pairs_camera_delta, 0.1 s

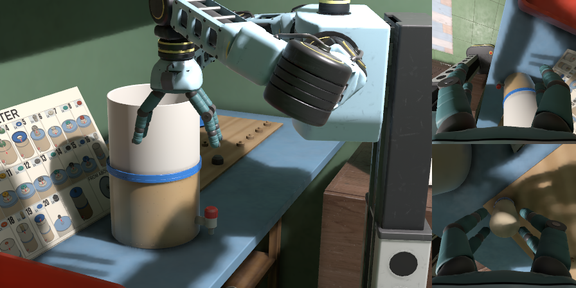R -96 39 1637, 0 95 32, -51 -27 82, 51, tips 19 -34 131, 19 34 131, -19 34 131, -19 -34 131. L -65 -15 1143, 0 95 32, -99 -5 12, 112, tips 18 66 131, 19 -66 131, -19 -66 131, -19 66 131. Base. Camera 640, 1 -95 -31

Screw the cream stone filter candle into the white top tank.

R: position x=+1 y=+7 z=+3 rotation rx=-0.1 ry=-0.1 rz=+0.2 grip=+1 thumb thumb_x=+0 thumb_y=+0 thumb_z=+0 index index_x=+0 index_y=+0 index_z=+0 middle middle_x=+0 middle_y=+0 middle_z=+0 ring ring_x=+0 ring_y=+0 ring_z=+0 | L: position x=+0 y=+0 z=+0 rotation rx=-0.1 ry=+0.0 rz=+0.0 index index_x=+0 index_y=+0 index_z=+0 middle middle_x=+0 middle_y=+0 middle_z=+0 ring ring_x=+0 ring_y=+0 ring_z=+0 | base forward=+0 left=+0 turn_left=+0.0
